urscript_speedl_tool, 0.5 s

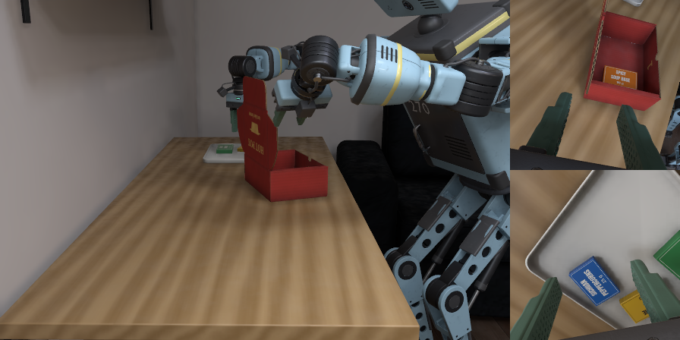R -41 302 1778, 1 100 1, -79 0 62, 68. L 74 179 1180, -23 64 73, 95 -1 30, 45. Base. Camera 404, 0 24 97, 100 1 0

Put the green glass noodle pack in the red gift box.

speedl(in_tool([-0.152, 0.237, 0.042, 0.01, 0.00, -1.04]), a=5) # right
rq_move(98) # right
speedl(in_tool([0.000, -0.001, -0.001, 0.00, 0.00, 0.00]), a=5) # left
rq_move(151) # left
set_base([0.000, 0.000, 0.000])
